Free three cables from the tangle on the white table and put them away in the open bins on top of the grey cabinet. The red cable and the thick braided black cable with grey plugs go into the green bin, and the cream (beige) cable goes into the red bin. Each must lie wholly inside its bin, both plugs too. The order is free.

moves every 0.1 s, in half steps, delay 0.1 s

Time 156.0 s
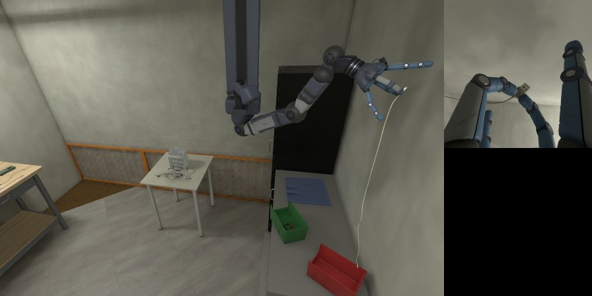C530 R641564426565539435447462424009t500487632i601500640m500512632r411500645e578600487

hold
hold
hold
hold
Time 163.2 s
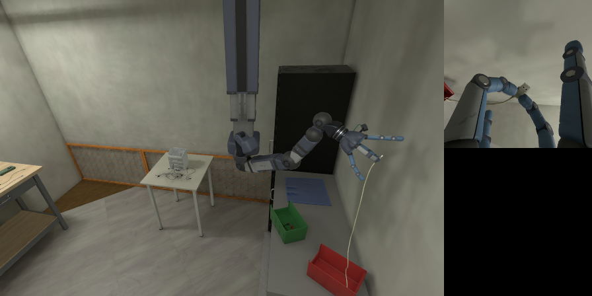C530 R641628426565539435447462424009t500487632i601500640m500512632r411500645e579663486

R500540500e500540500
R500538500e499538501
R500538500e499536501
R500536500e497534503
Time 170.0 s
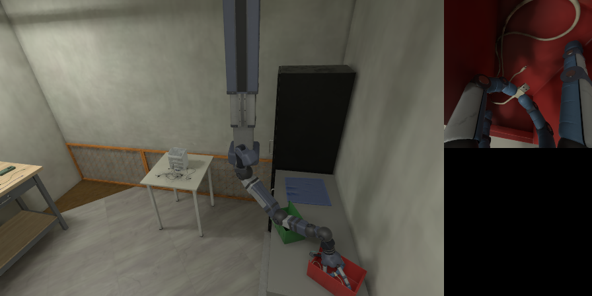C530 R633803421527592471593483533009t500487632i601500640m500512632r411500645e573764487

Rt500505497m500492494
Rt500501499m500497498
Rt500499500m500501500
hold
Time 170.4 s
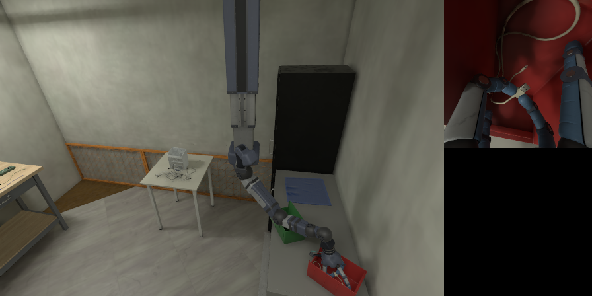C530 R633803421527592471593483533010t500486632i601500640m500513632r411500645e573764487

Rt500499500m500501500
Rm500501500
Rt500496500i502500499m500504500r497500499
Rt500493500i506500496m500507500r489500495
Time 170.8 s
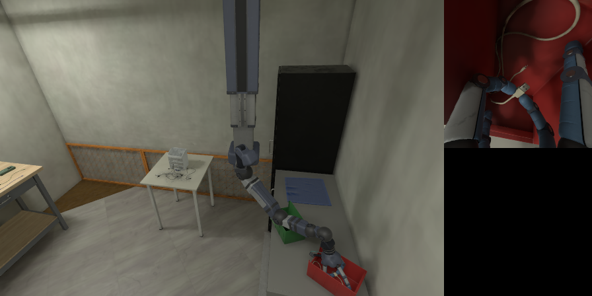C530 R633802421527592471593483533014t500485632i601500640m500515632r411500645e573764487

Rt500494500i506500495r483500491
Rr486500492
Ri509500492r487500491
Ri510500491r490500492
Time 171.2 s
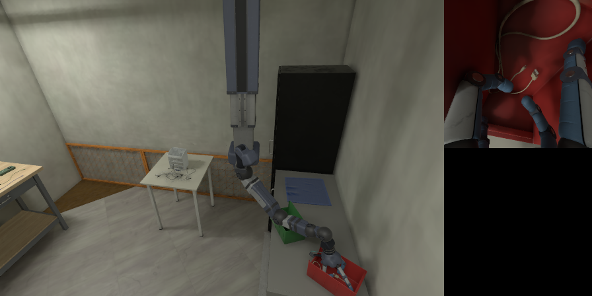C530 R633802421527592471593483533026t500479632i603500638m500521632r395500637e573764487

R500498500r492500494
R500488500t500500501r495500496
R500472500499500501500
R500452500i506500495
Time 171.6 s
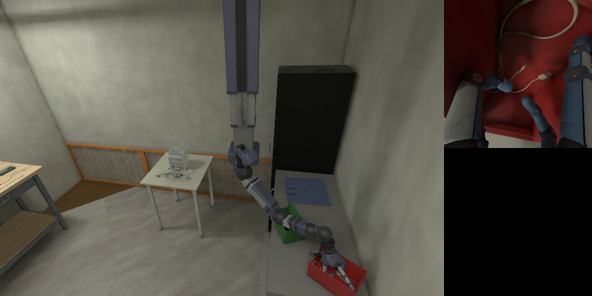C530 R633801421527592471593484533027t500478633i609500634m500521632r386500629e573764487

R500438500r499500499
R503428500
R500422500
R500420500
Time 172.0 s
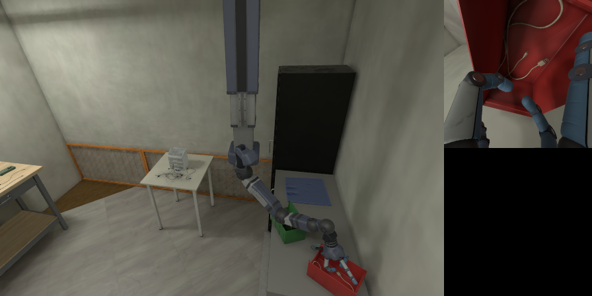C530 R633786421526592470593484533027t500478633i614500630m500521632r387500631e575759484

R501420501500500500500
R500420503499500499500
R497422503496500496500
R496426504491500492500
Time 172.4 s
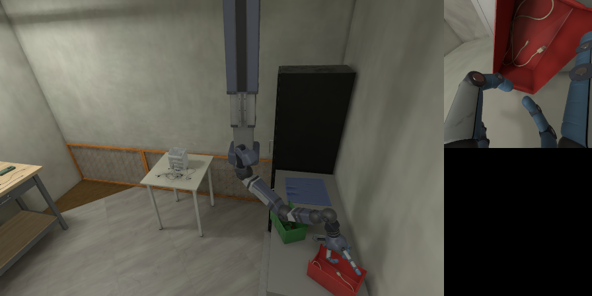C530 R633769422527591469593484533027t500478633i615500629m500521632r387500631e578750482

R496434504488500489500
R497452503491500492500
R499470501
hold
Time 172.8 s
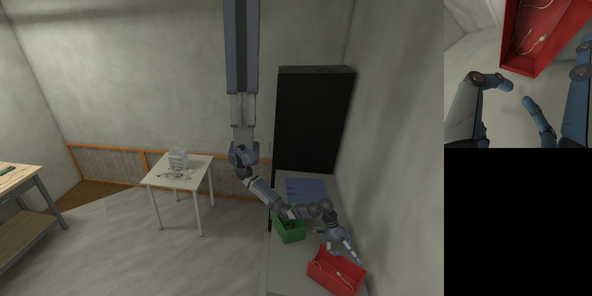C530 R633756422533587463592480534027t500478633i615500629m500521632r387500631e579748481

hold
hold
R500500500
hold
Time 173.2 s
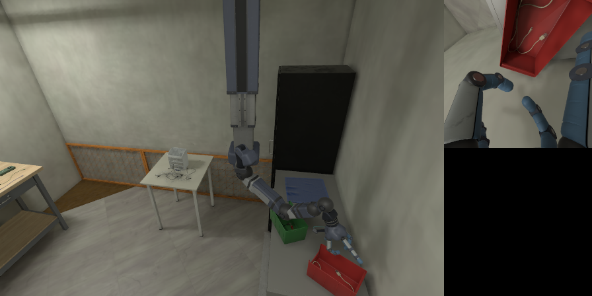C530 R633755422533587463592480534027t500478633i615500629m500521632r387500631e579747481

hold
hold
hold
hold
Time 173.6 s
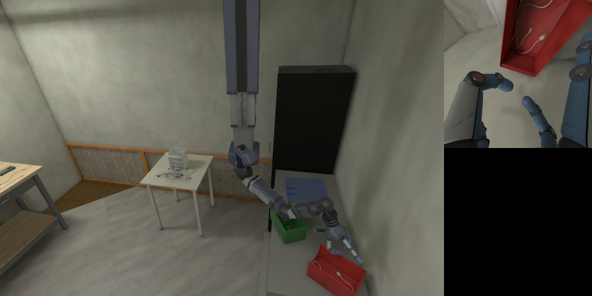C530 R633755422533587463592480534027t500478633i615500629m500521632r387500631e579747481

done
